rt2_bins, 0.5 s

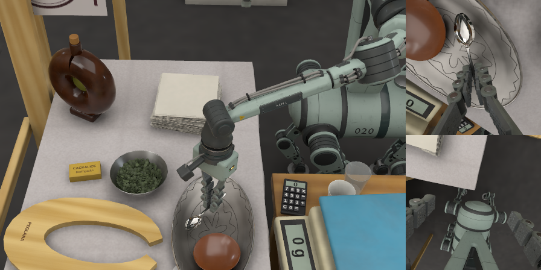R 474 81 1002, 0 0 -100, 0 -100 0, 116. L 559 635 815, 3 7 -100, 79 -61 -2, 6. Camera 587 1387 1814, 0 -69 -72, -100 -1 1

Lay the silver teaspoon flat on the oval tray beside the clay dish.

0 128 128 128 128 128 128 0 128 128 105 129 128 126 255
